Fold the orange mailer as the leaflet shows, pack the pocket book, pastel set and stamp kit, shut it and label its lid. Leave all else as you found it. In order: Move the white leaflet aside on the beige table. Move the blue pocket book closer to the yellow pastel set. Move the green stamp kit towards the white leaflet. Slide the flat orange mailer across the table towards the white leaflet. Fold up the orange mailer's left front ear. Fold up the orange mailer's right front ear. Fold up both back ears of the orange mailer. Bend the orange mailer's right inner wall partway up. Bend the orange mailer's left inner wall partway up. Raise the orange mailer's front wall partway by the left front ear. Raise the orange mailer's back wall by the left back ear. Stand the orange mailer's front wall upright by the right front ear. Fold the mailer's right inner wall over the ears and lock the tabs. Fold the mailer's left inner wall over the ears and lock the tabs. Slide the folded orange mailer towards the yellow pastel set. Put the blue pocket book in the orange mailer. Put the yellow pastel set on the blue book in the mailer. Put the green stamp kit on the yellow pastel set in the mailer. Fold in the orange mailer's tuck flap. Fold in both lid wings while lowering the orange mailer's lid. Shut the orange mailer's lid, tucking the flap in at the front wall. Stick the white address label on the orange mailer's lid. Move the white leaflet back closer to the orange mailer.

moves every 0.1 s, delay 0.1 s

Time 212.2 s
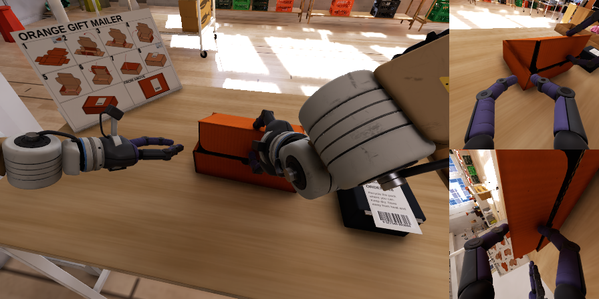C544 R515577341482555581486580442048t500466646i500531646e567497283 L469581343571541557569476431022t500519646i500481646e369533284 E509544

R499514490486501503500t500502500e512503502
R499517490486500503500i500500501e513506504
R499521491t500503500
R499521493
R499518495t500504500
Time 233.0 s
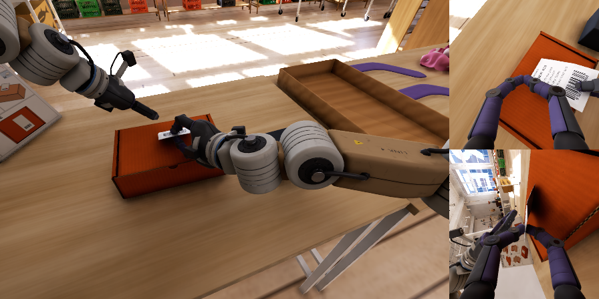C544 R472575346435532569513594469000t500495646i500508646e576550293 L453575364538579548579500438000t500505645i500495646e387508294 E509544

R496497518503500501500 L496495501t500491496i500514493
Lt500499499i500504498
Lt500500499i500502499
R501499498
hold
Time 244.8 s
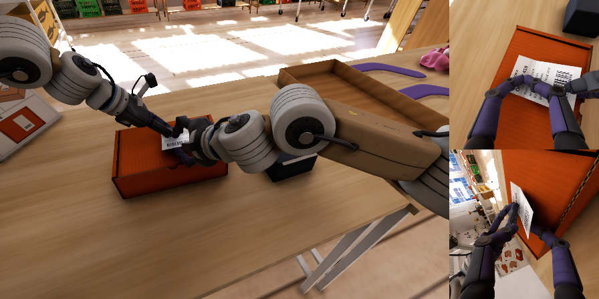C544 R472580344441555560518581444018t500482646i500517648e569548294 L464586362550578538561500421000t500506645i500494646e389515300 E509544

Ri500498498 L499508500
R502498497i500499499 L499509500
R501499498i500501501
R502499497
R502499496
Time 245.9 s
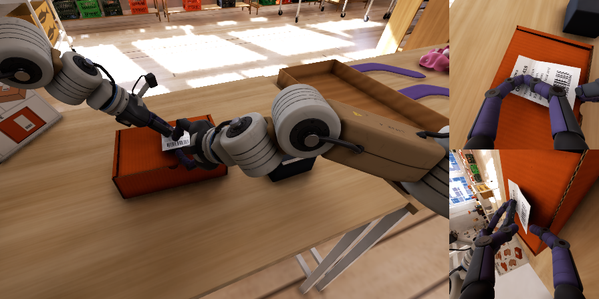C544 R473580342441555559518580443018t500482646i500517647e570548295 L464586363550578538561500421000t500506645i500494646e389515300 E509544

R510497478 L500496498
R523487480 L505492496500495501500
R535478489 L511490492500490501500i500510496
R543477497 L512491487500489500500
R544482503 L509495484500490500500
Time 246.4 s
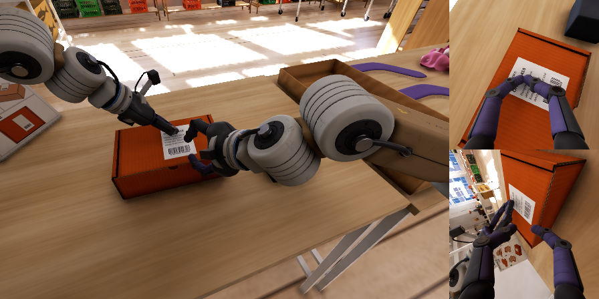C544 R486574335441554559518581444023t500479647i500520647e581545293 L467583360544579543569500428000t500506646i500494646e391512300 E509544

R543486507 L505501485500492500500
R543487509 L504504488500493501500
R543488510 L503510492500494501500e508499505
R541490509 L502513495500495500500t500496499i500506498e508502506
R527494505 L501509497500497500500t500497499i500505498
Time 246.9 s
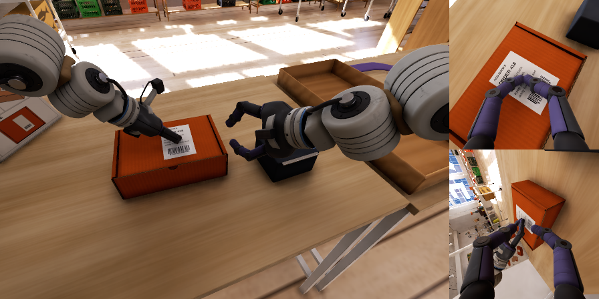C544 R505568339441555559518581443024t500479647i500520647e596543289 L468586355539579548577500437000t500506646i500494646e393511301 E509544

R510497502 L500506497t500494498i500510496
L500499496
R499499500 L501491492i500511496
L506490480t500494497
L509494471
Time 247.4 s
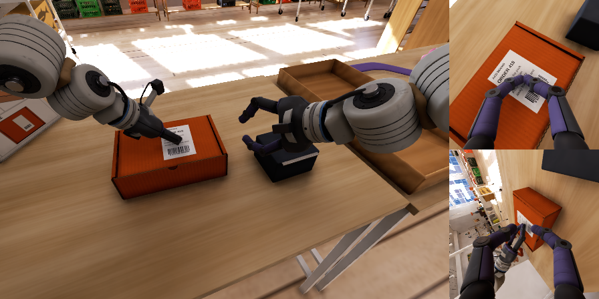C544 R510568340441555559518580443024t500479647i500520647e602543286 L468584353538579548579500438000t500506646i500494647e394510300 E509544

L507506477
L504515488
L501513496500500500500
L500505498
L500493499
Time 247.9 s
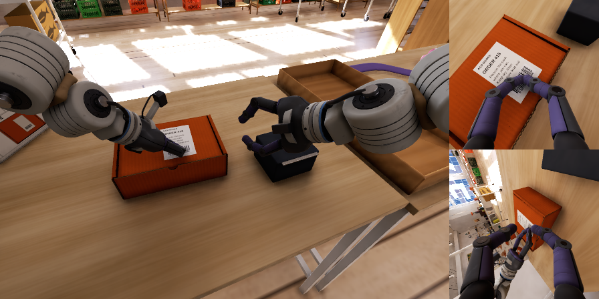C544 R510568341441555559518580443024t500479647i500520647e602543287 L471586346538578550579500438000t500506645i500494646e395509301 E509544

L500482499
L500481499
hold
hold
hold
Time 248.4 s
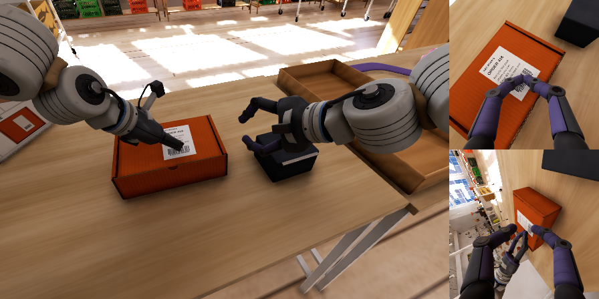C544 R510568340441555559518580443024t500479647i500520647e601543286 L471582346538579548579500438000t500506646i500494647e394507299 E509544

L501498499
R501495499 L501495499
R500490498e498494500 L501489499t500497499i500506498e498500503
R500483498e498488500 L500483499i500505498e497499504
R500478498e498483499 L500478499t500498499e497496504
R500474499e497480500 L500474499e498493503
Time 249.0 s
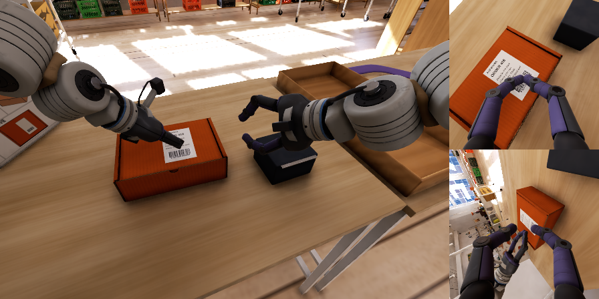C544 R510567341441555559518580443024t500479647i500520647e601544287 L471580346538579548578500438000t500506646i500494647e394509300 E509544

R500474499e498479500 L501474499e499490503
R501478498e498481499 L501478498i500505498e500489503
R501481498e499483499 L501481498e500488503
R501480499e499482499 L500479499i500504498e500487502
R500480499e499482499 L500479499e500487502
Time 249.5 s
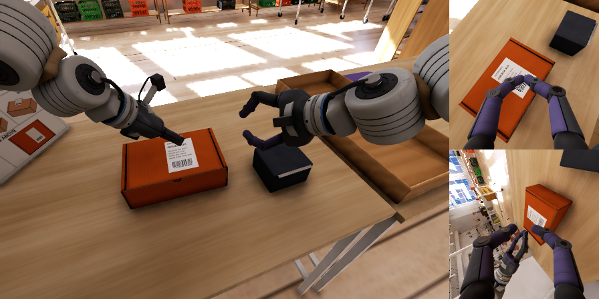C544 R510565342441555559518580443024t500479647i500520647e601544287 L471579347538579548578500438000t500507646i500494647e393514302 E509544

R500477499e499480499 L501477499e500486502
R500479498e499482499 L500479499e501487502
R501479498e499482499 L501480499e500487502
R501479498e499482499 L501480498e501487502
R501479499e499482499 L500479498t500498498e501487502
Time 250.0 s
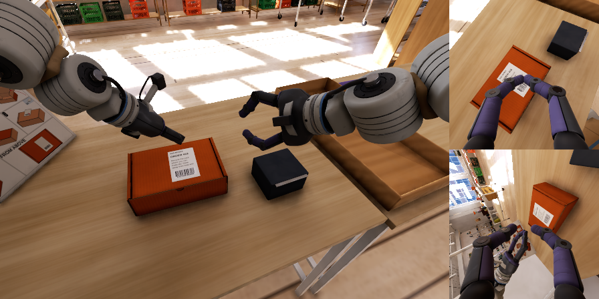C544 R510565343441555559518580443024t500479647i500520647e601544287 L471579348538579548579500438000t500507646i500494647e393517303 E509544

R500479499e499481499 L500478498e500487502
R500478499e499481499 L500478499e501487502
R501479498e499481500 L501479499e501487503
R501479498e499482500 L501479499e501488503
R501478499e499481500 L501478499e501488503
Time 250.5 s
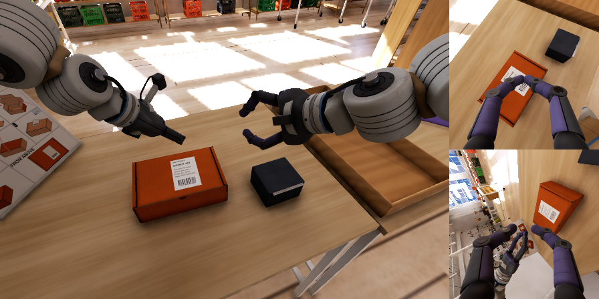C544 R510566343441555559518580443024t500479647i500520647e601544288 L471580349538579548578500438000t500507645i500494646e393520305 E509544

R500480499e499482500 L501480498e501490503
R500484498e499485499 L500484498e501492503
R501490498e499491499 L500489499i500503498e501498503
Re500497499 L500495499e501503503
hold
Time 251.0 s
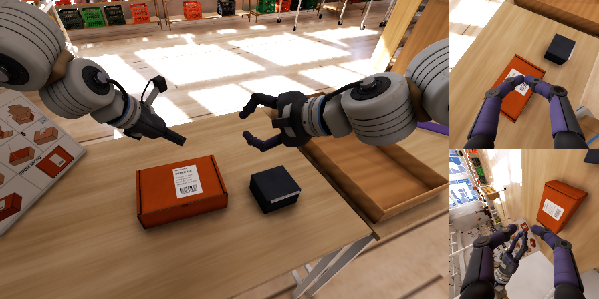C544 R510567344441555559518580443024t500479647i500520647e601545288 L471581349538579548578500438000t500507645i500494646e393525306 E509544

R500497499500500500500
hold
hold
R515500490496493487500 L490495492499494501500t500499499i500502499e500488497
R531503482493485474500e503453500 L480493485498488502500t500507501i500493501e497477493
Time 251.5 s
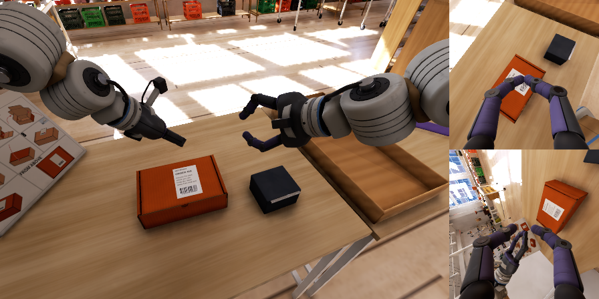C544 R510568343441556558520580443024t500479647i500520647e600545287 L471582349538579548579500439000t500507645i500494646e393526306 E509544

R539502477493482467500e502436496 L475491481497486502500t500518501i500482501e496470489
R540502476495482466500e497434493 L475492481496486502500t500522501i500477501e498469488
R540503477497482465500e492438490 L474492482496485502500i500482500e499469487
R539504477500482465500e488444488 L474492482496485502500t500508500i500490500e500470486
R539505477504482466500e486449485 L475492482496485502500t500502500i500497500e500472485
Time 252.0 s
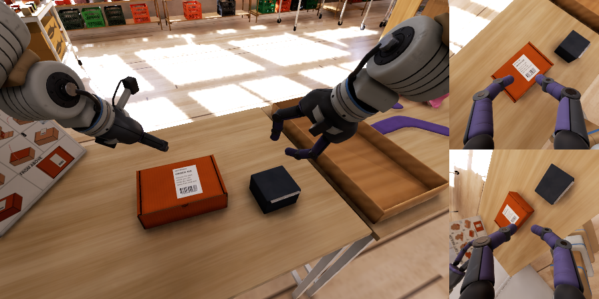C544 R530571332469587538574548453024t500479647i500520647e600518285 L457578341523582552592500460040t500529646i500473647e391512300 E509544

R539505476507482466500e485452482 L475491482496485502500e500472483
R538506476510482468500e483457481 L475492483496486502500t500499500e499474482
R535506477511483470500e481462481 L477492484496487501500i500501500e499477482
R524503485508489481500e486476488 L485494489497491501500e500486488
R510500493 Lt500499500e502494496
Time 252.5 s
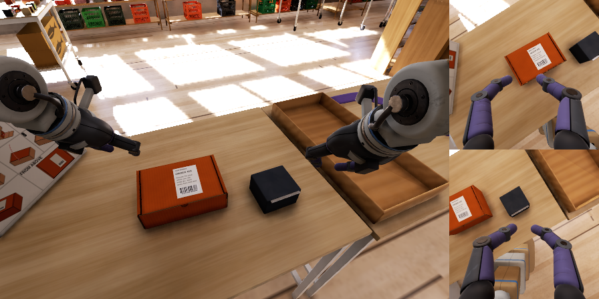C544 R550575322506587549599503484024t500479647i500520647e594494276 L444575333509586550599500484041t500529646i500471647e389498291 E509544

R502499499500500499500
hold
hold
hold
R499499496 L500498497
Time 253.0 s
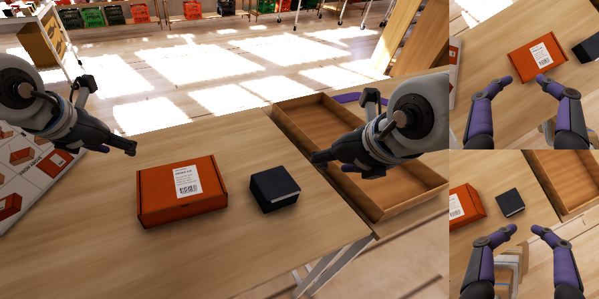C544 R551575321507587549599500485024t500479647i500520647e592491274 L444575332507587549599500485040t500529646i500472647e390496290 E509544

L500498497
hold
hold
R500499498
hold
B500502500
